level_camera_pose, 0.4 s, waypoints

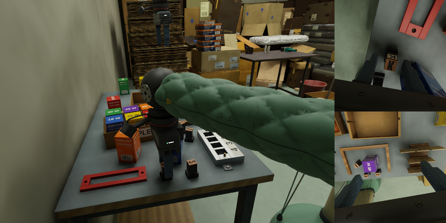R -24 70 912, 0 100 0, -31 0 95, 110. L -19 331 388, 0 100 0, -26 0 96, 46. Camera 372, -2 41 91, 100 5 0
R494517478500600500469500595110 L495583347500600500474500596046

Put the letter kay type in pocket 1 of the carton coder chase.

R494518478500600500469500595110 L495583347500600500474500596000
